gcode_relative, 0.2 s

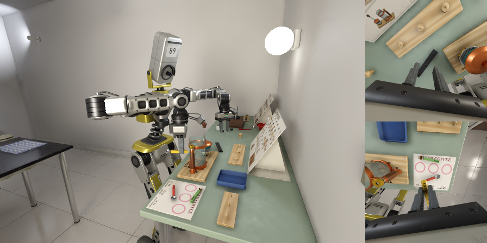R 383 -253 1006, -1 1 -100, 53 -85 -1, 11. L 341 259 942, 0 0 -100, -55 -83 0, 35. Base. Camera 818 -798 1314, -59 76 -26, 80 60 -5

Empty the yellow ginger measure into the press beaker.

T1 G91 G1 X6.7 Y-34.6 Z-38.1 A-0.3 B-0.1 C-8.1 S8.8
